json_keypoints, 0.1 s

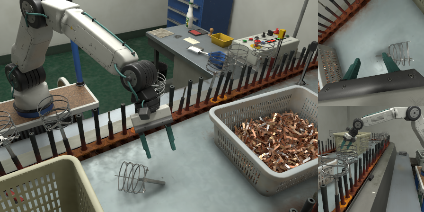R 993 203 302, 50 3 -86, -29 -93 -21, 64. Camera 1458 -124 869, -67 45 -59, 54 84 3
{"arm": {"points": [932.7, 198.9, 405.7, 1005.4, 242.1, 310.8, 981.1, 163.7, 293.5]}}

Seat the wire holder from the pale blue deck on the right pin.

{"arm": {"points": [931.9, 190.4, 406.6, 1011.6, 231.0, 312.6, 963.0, 148.5, 287.8]}}
